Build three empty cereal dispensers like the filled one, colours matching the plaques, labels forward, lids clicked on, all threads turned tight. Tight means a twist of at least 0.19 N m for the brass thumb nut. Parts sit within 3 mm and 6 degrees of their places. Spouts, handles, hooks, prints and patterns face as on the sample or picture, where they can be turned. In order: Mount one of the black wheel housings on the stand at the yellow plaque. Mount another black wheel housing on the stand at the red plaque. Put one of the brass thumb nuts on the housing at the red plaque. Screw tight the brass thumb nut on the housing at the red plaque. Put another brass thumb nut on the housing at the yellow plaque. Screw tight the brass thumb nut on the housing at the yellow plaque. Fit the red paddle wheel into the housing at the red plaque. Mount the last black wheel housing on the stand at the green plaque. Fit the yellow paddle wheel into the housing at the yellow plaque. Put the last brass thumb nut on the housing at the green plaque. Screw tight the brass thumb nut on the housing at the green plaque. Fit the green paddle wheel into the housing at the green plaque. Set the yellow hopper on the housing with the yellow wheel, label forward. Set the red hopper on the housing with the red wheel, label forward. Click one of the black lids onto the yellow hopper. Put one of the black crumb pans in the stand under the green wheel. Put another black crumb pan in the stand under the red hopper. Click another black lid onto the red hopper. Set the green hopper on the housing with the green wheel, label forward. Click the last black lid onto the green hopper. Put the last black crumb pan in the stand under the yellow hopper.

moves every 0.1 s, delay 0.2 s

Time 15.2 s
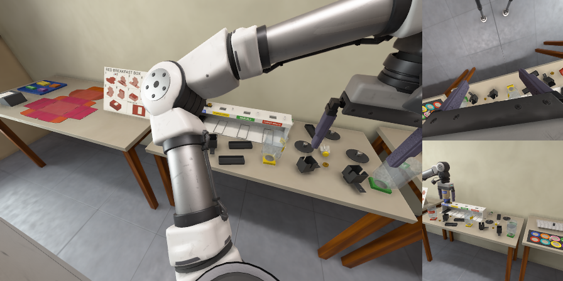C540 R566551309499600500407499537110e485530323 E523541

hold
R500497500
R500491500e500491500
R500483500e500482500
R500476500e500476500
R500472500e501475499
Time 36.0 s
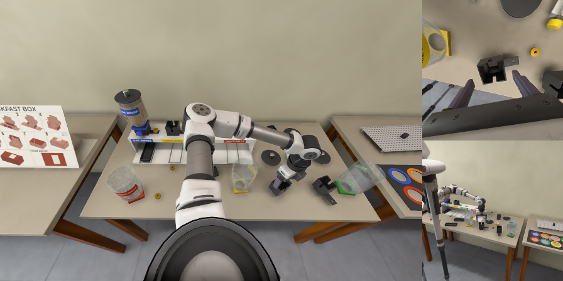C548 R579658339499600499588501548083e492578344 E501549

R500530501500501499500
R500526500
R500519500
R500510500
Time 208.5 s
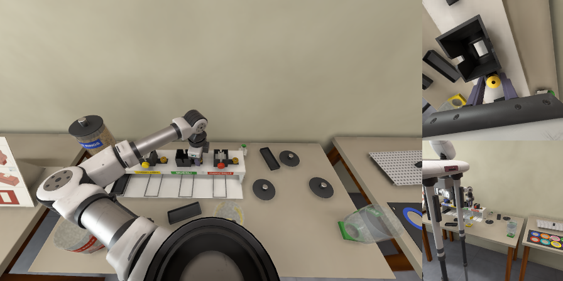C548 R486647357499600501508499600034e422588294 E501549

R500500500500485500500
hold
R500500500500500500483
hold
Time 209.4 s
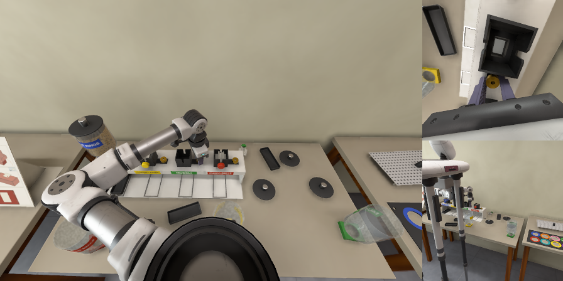C548 R486647357499600501456499590027e422591294 E501549

hold
R501500499500523500500
R501500499500547500500
R501500499500559501500
R501500499500560501500
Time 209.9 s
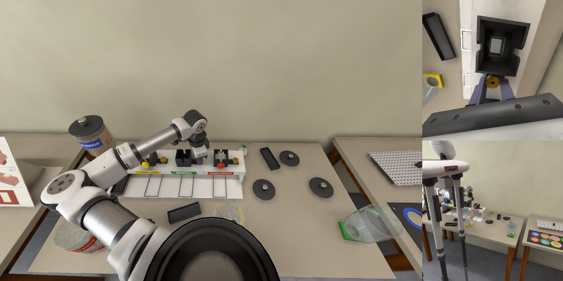C548 R486647357499600501485499599027e422589294 E501549

R501500498500560501500e499491501
R501500498500560501500
R500500498500561501500
R500500498500561501500
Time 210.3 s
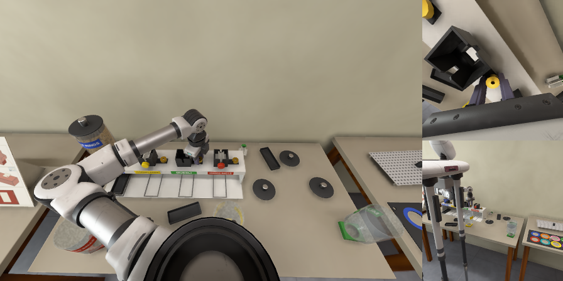C548 R486647357499600501563500578027e422584295 E501549

R500500497500560501500e500495500
R500500497500560501500
R500500497500560501500
R499500497500561501500
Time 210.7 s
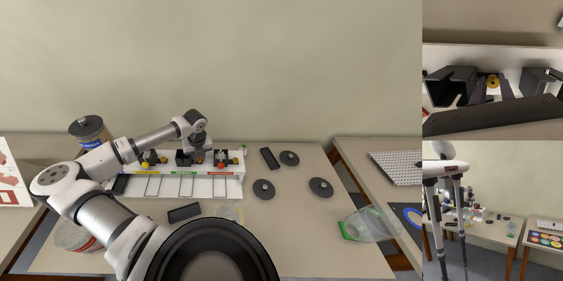C548 R486648357500600501599500516027e422583295 E501549

R499500497500561502500
R499500497500560502500e500493501
R499500497500560502500
R498500497500560502500
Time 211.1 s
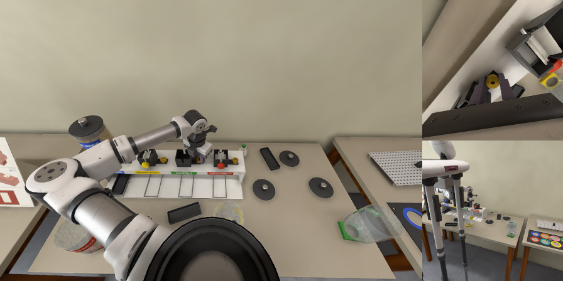C548 R487648357500600501577501437027e421580295 E501549

R498500498501560502500
R498500498501560502500e500495501
R498500498501560502500
R498500498501560501500
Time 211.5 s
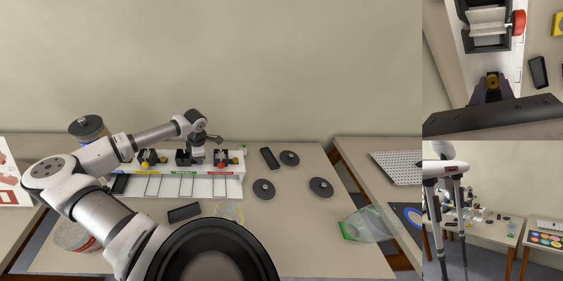C548 R487647357500600500495500400027e422577296 E501549

R498500499501560501500
R498500499501560501500
R498500499501560501500e498498498
R498500499501560501500
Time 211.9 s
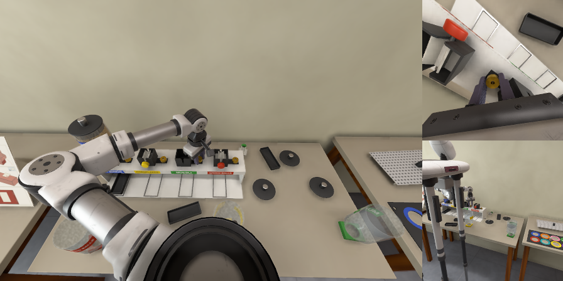C548 R487647357500600500422500437027e422574296 E501549

R499500499501560501500
R499500500501560501500
R499500500501561500500e500497499
R499500500501557501510
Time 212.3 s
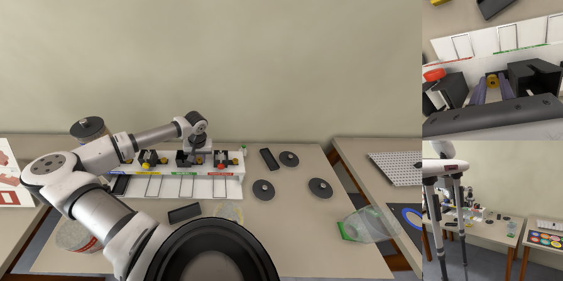C548 R486649357499600500401499515027e422575296 E501549

R499499499501537501507
R500499499
hold
hold
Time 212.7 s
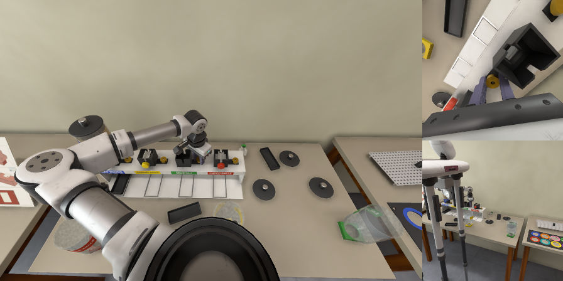C548 R486648357499600501424499564034e422573296 E501549

R500501501500500500500
hold
R500500500
hold
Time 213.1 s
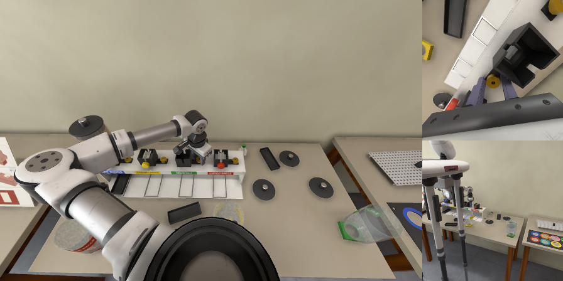C548 R486648357499600501424499564034e422573296 E501549

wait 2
R500500500500477500500
R500500500500453500500e499506499
R500500500500441499500
R500500500500441499500
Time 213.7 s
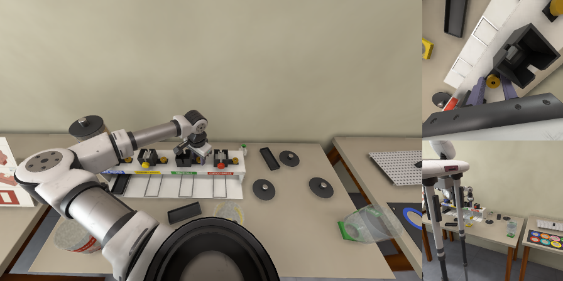C548 R486648357499600501412499548034e422573296 E501549

R499500500500441499500
R500500500500440500500
R500500500500440500500
R500500500500441499500e500507500
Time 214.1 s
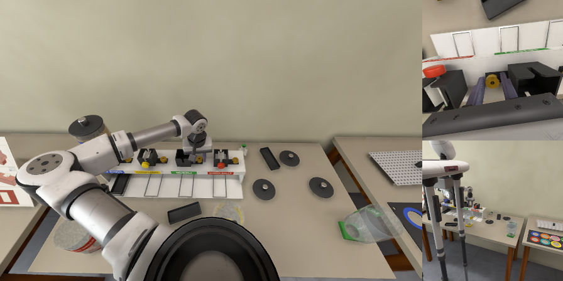C548 R486647357499600501403500477034e422574296 E501549

R500500500500441499500
R500500500500440499500
R500500501500440499500
R500500500500440499500
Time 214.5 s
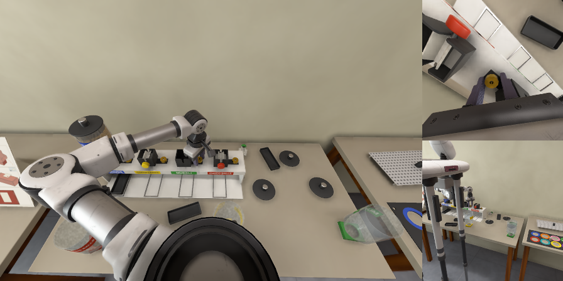C548 R486648357499600501462501408034e422577296 E501549

R500500500500441499500
R500500500500441500500e500507500
R500500500500441500500
R500500500500440499500
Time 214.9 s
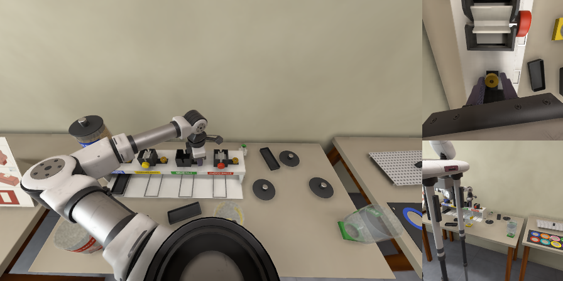C548 R486647357499600501543501410034e422578295 E501549

R500500500500440499500
R500500500500441499500e500507499
R500500500500441499500
R500500500500440499500
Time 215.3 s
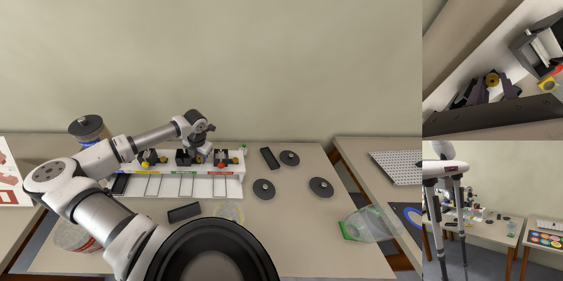C548 R486647357499600501593501462034e421579295 E501549

R500500500499440500500
R500500500499441500500e501508501
R500500500500441500500
R500500500500441499500
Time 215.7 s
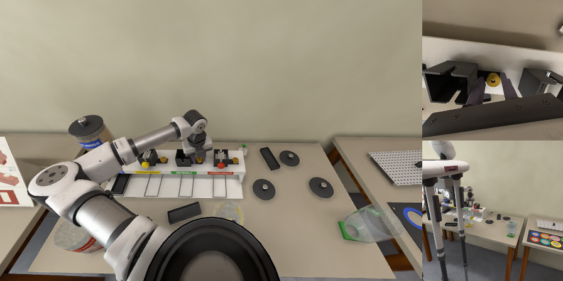C548 R486647357499600501585501552034e422583295 E501549

R500500500500440499500e501509499
R500500500500440500500
R501500500500441500500
R501500500500445499500e501510499
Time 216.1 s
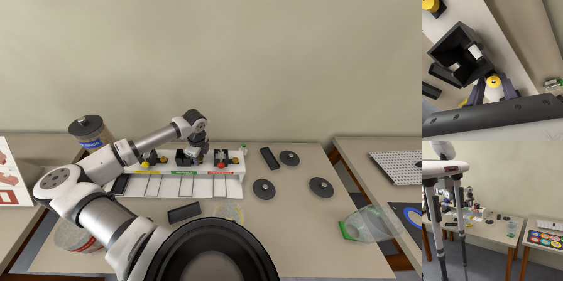C548 R486647357499600501528499596034e422586294 E501549

R500500500500464499500
R499500500500485500500
hold
R500500500500500500483
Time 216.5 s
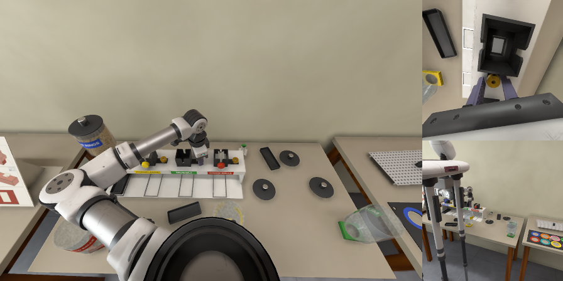C548 R486647357500600501458499591034e422589294 E501549

hold
hold
hold
hold
